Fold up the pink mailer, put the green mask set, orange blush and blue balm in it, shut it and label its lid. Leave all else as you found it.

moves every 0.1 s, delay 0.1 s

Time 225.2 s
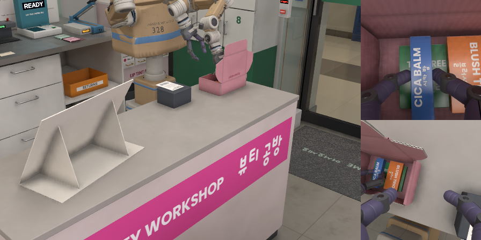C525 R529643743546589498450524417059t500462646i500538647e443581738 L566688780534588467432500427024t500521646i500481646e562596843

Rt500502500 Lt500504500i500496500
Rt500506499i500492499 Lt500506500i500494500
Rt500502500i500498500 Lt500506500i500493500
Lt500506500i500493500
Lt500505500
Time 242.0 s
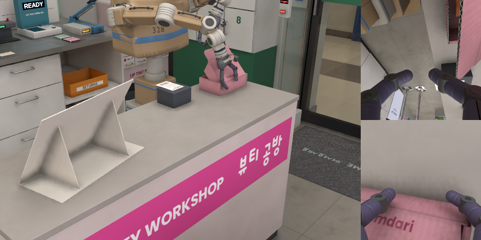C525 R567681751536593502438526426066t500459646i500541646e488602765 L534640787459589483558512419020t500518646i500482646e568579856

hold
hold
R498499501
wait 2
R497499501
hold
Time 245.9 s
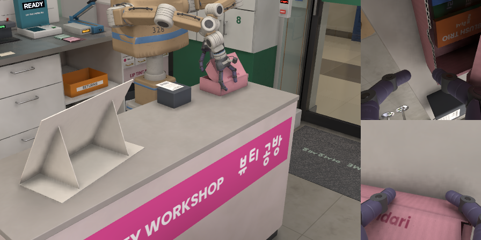C525 R567683751536593502438526426065t500459646i500540646e487603764 L538673784486589457555471422033t500526646i500477646e578597857

L494477506510500510500t500509499
L495476505510500511500
Rt500499501 L496475503511500511500t500501500
L496474503511500511500t500498500
L497473502511500511500t500497500
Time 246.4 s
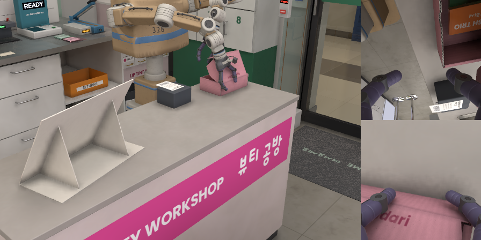C525 R567683751536593502438526426065t500459646i500541646e487602764 L535662787469591473559496419058t500541645i500467646e576591857

L498474501509500510500t500496500
L499474501508500508500t500496501
Rt500500499 L501475501508500507500t500496501
L501476500507499506500t500496501
L500480500500496500500
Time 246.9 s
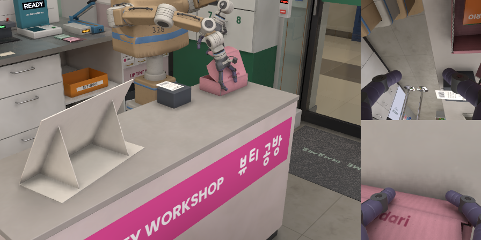C525 R567683751536593502438526426066t500458647i500540646e487602764 L535648787454588488557520421053t500536646i500467646e568584852

L502484498494494493500
Rt500501500 L512490490492493491500
L521495480493494492500
L526499474494495493500
L526500473494496493500
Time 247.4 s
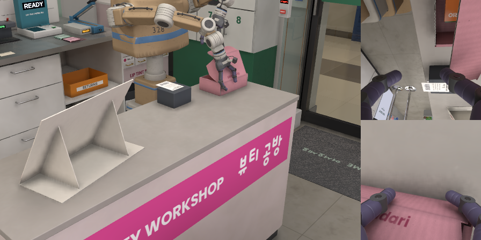C525 R567683751536593502438526426065t500458646i500540646e487602764 L541641782463590478566509426050t500533646i500467646e566580853

L526501473494496493500
L525502475495496493500
L513509487497497496500
L500517499
L494522508
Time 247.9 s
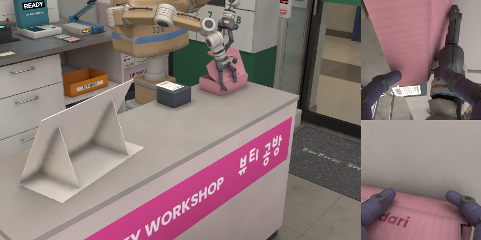C525 R566683751536593502438526426065t500458646i500540646e487602764 L554644768474591469571496430050t500533646i500467646e559582847

L490522511
L490520510
L492519508i500499501
L494518506
L496516504499500499500
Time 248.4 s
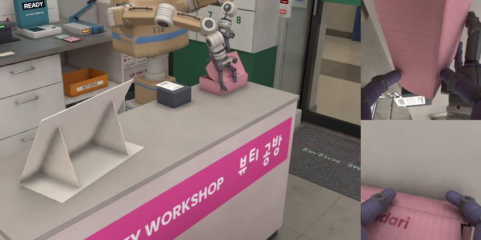C525 R567683751536593502438526426065t500459646i500540646e487602764 L550656773475591468572495430052t500533646i500465647e569589851

L498515502497500498500i500503500
L499514500496500496500t500499499i500503499
Rt500500501 L501513499496500496500t500495499i500508499
L502511498496500496500t500494499i500511498
L502509498497500496500i500512498
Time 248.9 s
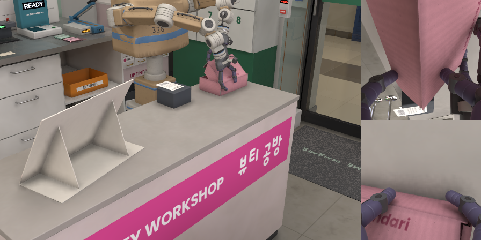C525 R567683751536593502438526426065t500459646i500540646e487603764 L550663773479591463571489430054t500532646i500462647e572593852

L502508499497499496500t500498500i500513498
L500509501495499495500
Rt500500499 L498511503493500493500i500511499
L497512504493500492500t500501501
L497511504493500492500e504505503
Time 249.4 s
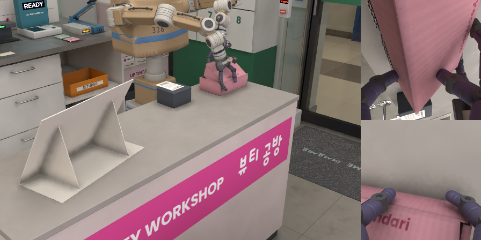C525 R567683751536593502438526426065t500459647i500540646e487603764 L550668772487588455569475432048t500528645i500463647e576596855

L498510503493499493500i500509499e503504502
L499508502495499494500t500502501i500507499
Ri500501501 L500506501497500496500t500503501i500505499
Li500504499
L501501500
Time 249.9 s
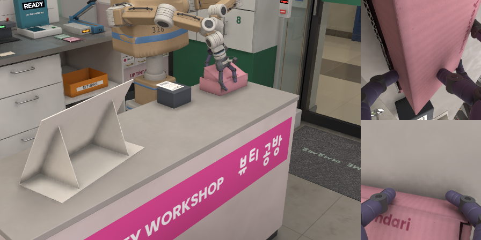C525 R567683751536593502438526426066t500458646i500541646e487603764 L549672774497583445566460436049t500529645i500463647e577598857

Li500506499
L500500501501500501500t500499500
L500498501506500505500i500502500
L499497502511500510500t500501500i500499500
Ri500499499 L498497503512500511500t500503500i500497500
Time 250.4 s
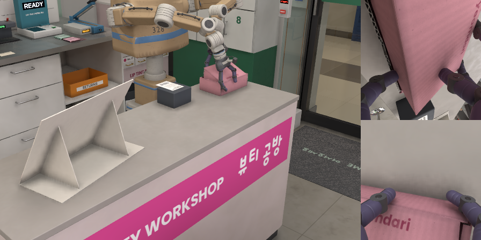C525 R567683751536593502438526426067t500458646i500542647e487603764 L548672774494585448567464435052t500531646i500462646e577598856

L497497504510500510500t500505500i500494500
L496499504508500508500t500513500i500492500
R498497500 L496501504507500507500t500513500i500495500
R497492495 L495504505505500505500t500513500
R497485490 L495507505t500508500
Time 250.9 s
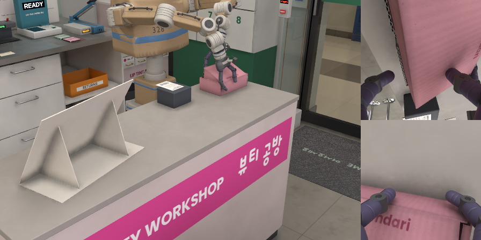C525 R567683751536593502438526426065t500458646i500541646e487602764 L547671775480590462571487431070t500543645i500456646e575597854

R493479489 L496510505502500501500
R489476489 L497511503
R487473489 L498509502t500500501
R487473490 L498508502t500498501
R487474490 L498508502t500497501
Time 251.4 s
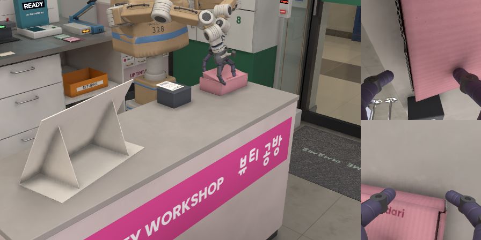C525 R563672745536593502438526426065t500458646i500541646e483595760 L545675777478591464571489431078t500551645i500456646e575600854

R488476491 L499507502t500496501
R492485495 L499506502t500495501
R496494499 L499505502t500494500
Lt500494500
Lt500493500
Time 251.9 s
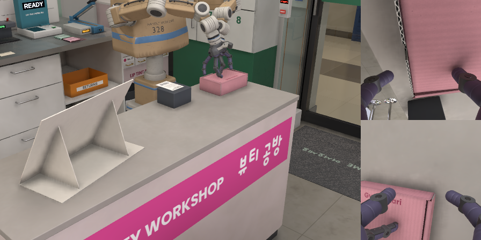C525 R559663741536593502438526426065t500458646i500541646e479589758 L545678777479591463571489431077t500549646i500456646e576602854

hold
Lt500492500
R496499501501501500500t500506500i500494500 L498500503t500492500
R483498499504507499500t500512500i500488500 L499488503502501501500t500491500
R469496497507513499500t500512500i500488500 L500475504501502500500t500492500
R462495496508515498500t500512500i500488500 L506473508499507497500t500501500
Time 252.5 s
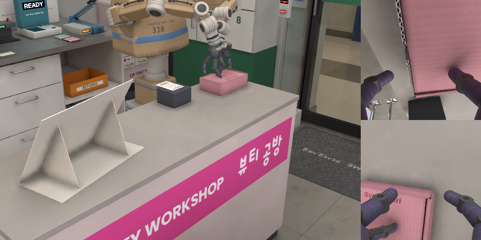C525 R557663741537593503435528429056t500463646i500536646e476588755 L546676777478591464571489430070t500542646i500456646e576601854

R462495496508515498500 L513478513497512494500t500504500
R463495497508515498500t500505499i500493499 L518484516496514492500
R465496497509515498500t500504500i500497500 L519488517496514492500t500503500
R464496497509515499500t500502500i500497500 L519489517496515492500
R463496497509515499500t500508498i500489497 L518489516496515492500
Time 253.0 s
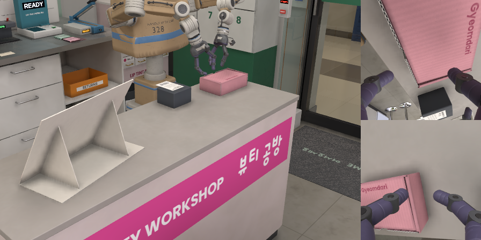C525 R537660738542591505420540456031t500476645i500524646e453586739 L553666783481591463554478419072t500544646i500456646e580593862

R464496497509515498500t500502500i500497500 L518489516495514492500
R464496496509515498500t500508498i500489497 L518489517495514492500e507489520
R464496497508515499500t500497501i500504502 L518490517496514492500
R464496497508515499500t500497501 L518490516496514492500
R465496497509515499500 L519489516496514492500
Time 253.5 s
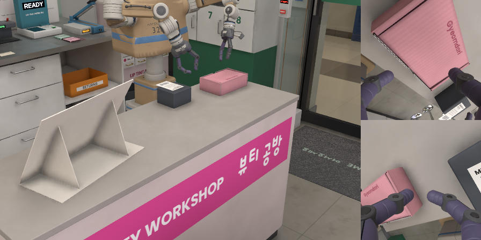C525 R517659735547588506413548488016t500483644i500515644e429590732 L563660792484590460525464410072t500545646i500456646e585587874

R465496496509515499500 L519489516496514491500
R465495496509515498500 L518490517495514491500
R465496497508515498500 L518490517495514492500
R465496497508515499500 L518489516496515492500
R465496497508515499500 L519489516496515492500
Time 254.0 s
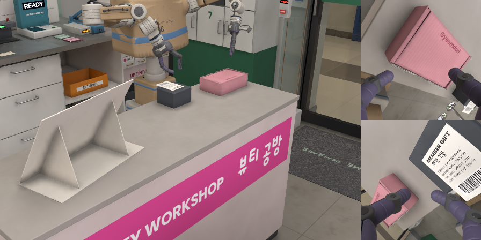C525 R498657732552585506416550522026t500478646i500521647e407596733 L573655800487589456494455411072t500545646i500456646e588584886

R464496497509515499500 L519489517496514492500
R464495497509515498500 L518489517496514492500
R465495497508515498500 L518490517495514492500
R468496497507514499500 L518490516495514492500
R480497499505509500500 L519490516496515491500
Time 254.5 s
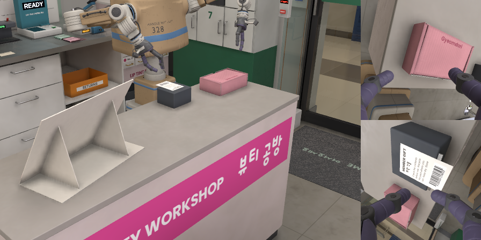C525 R478655730557582503429547552026t500478646i500521647e386604740 L584650808488587452463451421072t500545646i500456646e590583898

L519490516496514491500
R500499501 L519490516496514492500
L520489517495514492500
L518489517495514492500
L516490516496514492500
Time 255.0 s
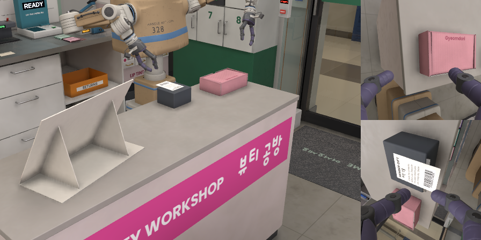C525 R473655729557582502434545560026t500478646i500521647e382607743 L595644818487584447434453442072t500545646i500456646e589583910

L510493509498508495500
L504497503499503498500
L500499501
hold
hold
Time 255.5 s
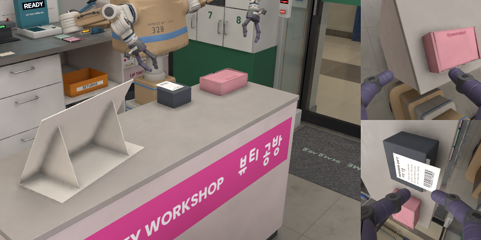C525 R473655729557582502433545560026t500478646i500521647e382607743 L599642821487583446425456451072t500545646i500456646e589583912

hold
R500498501
R501497501
hold
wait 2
R499506506498498493500
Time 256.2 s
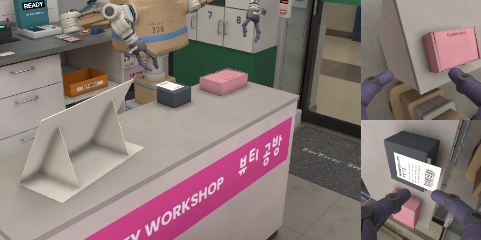C525 R474655729557582502433545560026t500478646i500521647e383607742 L599642821487583446425456450072t500545646i500456646e589583912

R498513512495496487500
R496515514494495485500
R496515514494495484500e474527528
R497515514494495484500
R498515514494495484500
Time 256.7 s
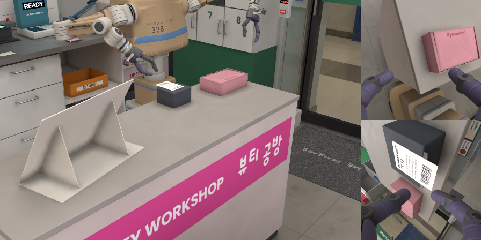C525 R473662735575566501442565550026t500478646i500521647e371617753 L599642821487583446425456450072t500545646i500456646e589583912

R498515513495495485500
R498515512494495484500
R500514510493496485500e492517520
R502514507493496486500
R503512503493496488500
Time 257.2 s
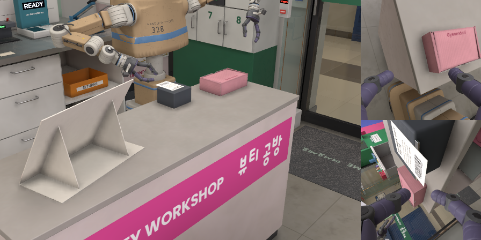C525 R474670741590543502460584537026t500478646i500521647e363627767 L599642821487583446425456450072t500545646i500456646e589583912

R503509499494498491500e503498494
R503508497494499492500e508469473
R506507499495498493500e519463459
R512506498496498494500e526477460 Le499496499
R515502494497499496500e526489467
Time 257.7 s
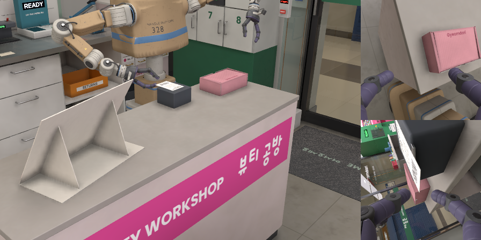C525 R477675740596528503472592526026t500478646i500521647e366620759 L599642821487583446425456450072t500545646i500456646e589583912

R514499492
R510498495
R505497498
hold
hold
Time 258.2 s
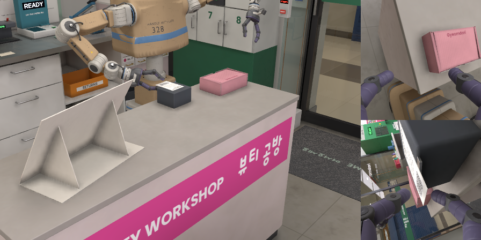C525 R482676737597526503474593524026t500478646i500521647e375617748 L599642821487583446425456450072t500545646i500456646e589582912

hold
Rt500505500i500495500
hold
Ri500495500
Rt500505500i500495500
Rt500504500i500495500
Rt500504500i500495500
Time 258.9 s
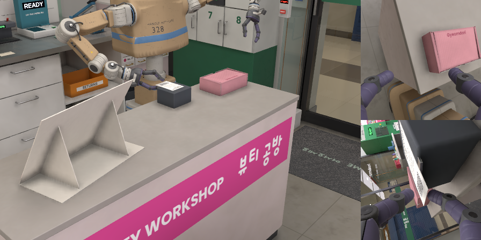C525 R482676737597526503474593524016t500484646i500516647e375617748 L599642821487583446425456450072t500545646i500456646e589582912

Rt500505500i500495500
Ri500495500
Rt500505500i500495500
Rt500505500i500495500
Ri500495500
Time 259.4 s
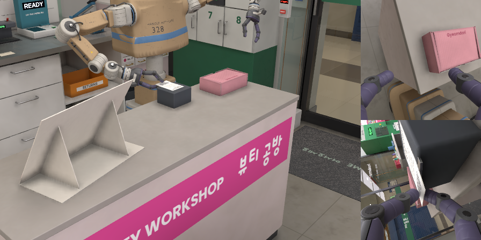C525 R482676737597526503474593524002t500491646i500509647e375617748 L599642821487583446425456450072t500545646i500456646e589582912

Rt500503498i500494497
Rt500509495i500486492
Rt500514492i500478487
Rt500515492i500478487
Ri500478488
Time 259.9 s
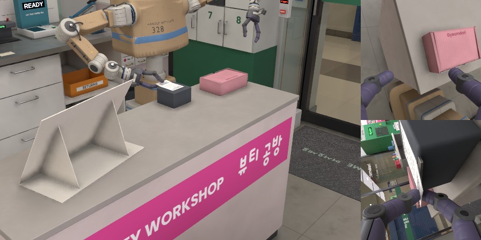C525 R482675737597526503474594524000t500493645i500506646e375617748 L599642821487583446425456450072t500545646i500456646e589582912

hold
hold
Ri500480489
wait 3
R498495501
R498487502
R497477503500500499500e488497511
R495467504t500512494i500483491e484493516
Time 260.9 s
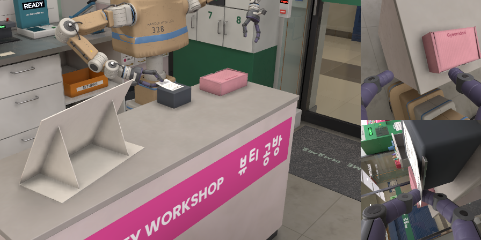C525 R482673737596526503474593524000t500493645i500505646e373617750 L599642821487583446425456450072t500545646i500456646e589582912

R499464508t500507497i500490496e485495517
R508466513t500506498i500492497
R520475517
R532489522
R539498524i500491496
